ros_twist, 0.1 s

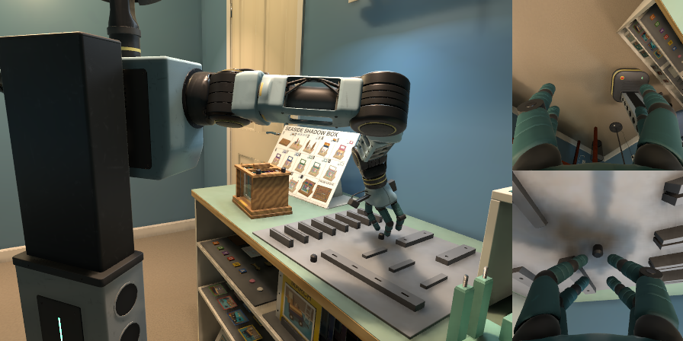R 399 -564 862, 22 -30 -93, 80 60 -1, 26, tips 19 -21 131, 19 21 131, -19 21 131, -19 -21 131. L 385 421 1133, 0 0 -100, 0 -100 0, 112, tips 19 66 131, 19 -66 131, -19 -66 131, -19 66 131. Base. Camera -537 -507 1203, 92 33 -21, 34 -94 2

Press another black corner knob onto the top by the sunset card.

right_twist: {linear: {x: -0.001, y: 0.003, z: -0.018}, angular: {x: 0.00, y: 0.00, z: 0.00}}
right_gripper: {position: 0.026}
right_thumb: {thumb_x: 0.000, thumb_y: 0.000, thumb_z: 0.000}
right_index: {index_x: 0.000, index_y: 0.000, index_z: 0.000}
right_middle: {middle_x: 0.000, middle_y: 0.000, middle_z: 0.000}
right_ring: {ring_x: 0.000, ring_y: 0.000, ring_z: 0.000}
left_twist: {linear: {x: 0.000, y: 0.000, z: 0.000}, angular: {x: 0.00, y: 0.00, z: 0.00}}
left_gripper: {position: 0.112}
left_thumb: {thumb_x: 0.000, thumb_y: 0.000, thumb_z: 0.000}
left_index: {index_x: 0.000, index_y: 0.000, index_z: 0.000}
left_middle: {middle_x: 0.000, middle_y: 0.000, middle_z: 0.000}
left_ring: {ring_x: 0.000, ring_y: 0.000, ring_z: 0.000}
cmd_vel: {linear: {x: 0.000, y: 0.000}, angular: {z: 0.00}}
